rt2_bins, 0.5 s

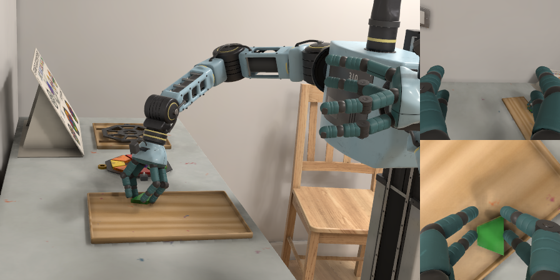R 530 -202 26, 24 25 -94, 73 -68 1, 26, tips 19 -22 130, 19 21 130, -19 26 131, -19 -25 130. L 370 425 426, 89 -46 -7, -41 -85 34, 112, tips 19 66 131, 19 -66 131, -19 -66 131, -19 66 131. Base. Camera 749 1158 585, -26 -92 -28, -96 25 7

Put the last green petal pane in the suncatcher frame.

0 126 107 154 125 137 89 195 128 128 128 128 128 128 128 128 128 128 128 128 128 128 128 128 128 128 0 128 128 128 128 128 128 128 128 128 128 128 128 128 128 128
